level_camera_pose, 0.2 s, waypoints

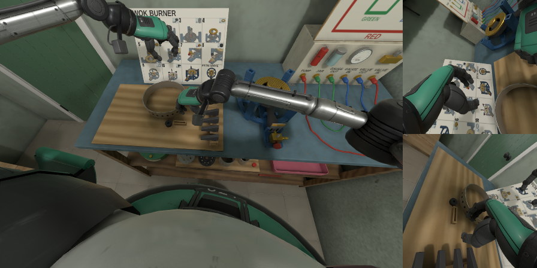R -56 428 319, -2 99 12, -89 -8 46, 36, tips 15 21 124, 24 72 125, 6 72 126, -10 40 66, -21 39 59. L -132 291 479, 5 94 35, -93 17 -33, 40, tips 15 -19 124, 24 -75 126, 6 -75 125, -10 -40 66, -22 -39 59. Base. Head 14 57. Camera 513, -2 88 47, 100 2 0
R486607330498599512411492546036t500500500i500500500m500500500r500500500l500500500 L467573370505594535407517467040t500500500i500500500m500500500r500500500l500500500 B500500500 E500500

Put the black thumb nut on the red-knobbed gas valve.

R472611329500600505407498538035 L467573370505594535407517466040l500500499
